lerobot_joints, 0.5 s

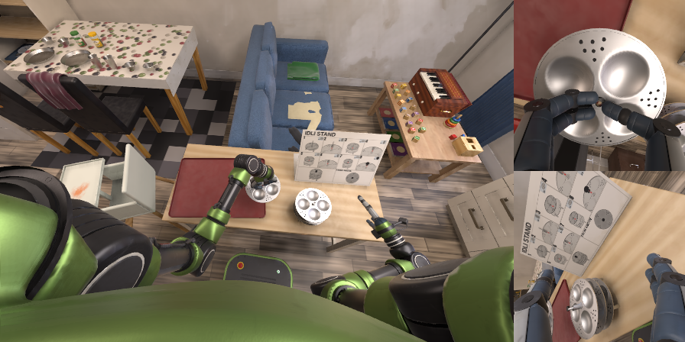R joints 66 -8 88 90 -99 56, 413 -423 175, 80 20 -57, -36 -60 -71, 126, tips 0 -75 146, 12 74 147, -12 74 147. L joints -17 2 95 32 -74 124, 485 35 135, 0 1 -100, 32 -95 -1, 5, tips 0 12 128, 12 -10 131, -12 -12 131. Torso joints 762. Base. Camera 98 8 971, 48 7 -87, 14 -99 0
{"right_j1.pos": 66.0, "right_j2.pos": -8.1, "right_j3.pos": 88.5, "right_j4.pos": 89.7, "right_j5.pos": -98.7, "right_j6.pos": 56.2, "right_grip.pos": 100, "right_thumb_x.pos": 0.0, "right_thumb_y.pos": -74.9, "right_thumb_z.pos": 145.6, "right_index_x.pos": 11.5, "right_index_y.pos": 73.6, "right_index_z.pos": 146.7, "right_middle_x.pos": -11.5, "right_middle_y.pos": 73.6, "right_middle_z.pos": 146.7, "left_j1.pos": -17.5, "left_j2.pos": 2.4, "left_j3.pos": 95.3, "left_j4.pos": 32.2, "left_j5.pos": -74.0, "left_j6.pos": 123.7, "left_grip.pos": 4, "left_thumb_x.pos": 0.0, "left_thumb_y.pos": 11.5, "left_thumb_z.pos": 128.1, "left_index_x.pos": 11.5, "left_index_y.pos": -10.0, "left_index_z.pos": 130.8, "left_middle_x.pos": -11.5, "left_middle_y.pos": -11.8, "left_middle_z.pos": 130.9, "t1.pos": 762.3, "forward.pos": 0.0, "left.pos": 0.0, "turn_left.pos": 0.0}

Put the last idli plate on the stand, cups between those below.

{"right_j1.pos": 66.0, "right_j2.pos": -8.1, "right_j3.pos": 88.4, "right_j4.pos": 89.7, "right_j5.pos": -98.8, "right_j6.pos": 56.2, "right_grip.pos": 100, "right_thumb_x.pos": 0.0, "right_thumb_y.pos": -74.8, "right_thumb_z.pos": 145.6, "right_index_x.pos": 11.5, "right_index_y.pos": 73.6, "right_index_z.pos": 146.8, "right_middle_x.pos": -11.5, "right_middle_y.pos": 73.6, "right_middle_z.pos": 146.8, "left_j1.pos": -28.1, "left_j2.pos": 6.5, "left_j3.pos": 94.0, "left_j4.pos": 30.7, "left_j5.pos": -74.8, "left_j6.pos": 128.3, "left_grip.pos": 0, "left_thumb_x.pos": 0.0, "left_thumb_y.pos": -0.2, "left_thumb_z.pos": 120.2, "left_index_x.pos": 11.5, "left_index_y.pos": 1.2, "left_index_z.pos": 123.7, "left_middle_x.pos": -11.5, "left_middle_y.pos": -0.5, "left_middle_z.pos": 124.4, "t1.pos": 762.4, "forward.pos": 0.2, "left.pos": 0.0, "turn_left.pos": 0.0}
